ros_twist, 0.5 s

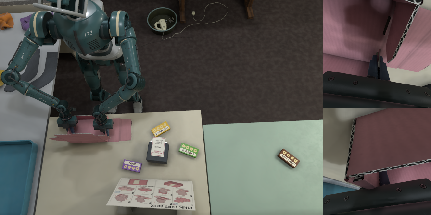R 523 -142 22, 56 3 -83, -6 100 0, 10. L 519 86 27, 35 3 -94, -8 100 0, 2. Base. Camera 917 528 1512, -36 -7 -93, -4 100 -5

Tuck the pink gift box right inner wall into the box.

right_twist: {linear: {x: 0.003, y: 0.002, z: 0.047}, angular: {x: 0.00, y: 0.09, z: -0.02}}
right_gripper: {position: 0.000}
left_twist: {linear: {x: -0.034, y: 0.001, z: 0.074}, angular: {x: -0.05, y: 0.02, z: 0.00}}
left_gripper: {position: 0.001}
cmd_vel: {linear: {x: 0.000, y: 0.000}, angular: {z: 0.000}}
